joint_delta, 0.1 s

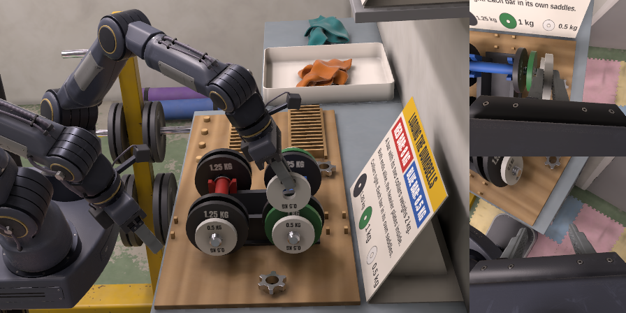R joints 5 -17 -17 121 -1 54 -60, 328 -320 1072, 36 25 -90, 57 -82 0, 69. L joints -48 59 -11 51 -24 65 48, 584 -147 1072, 43 1 -90, 1 -100 -1, 13. Torso joints 518. Base. Camera 607 -1432 1853, -8 87 -49, 100 6 -7

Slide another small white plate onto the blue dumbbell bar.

R500500501501500500501500 L497570504433504498513494 B500500500
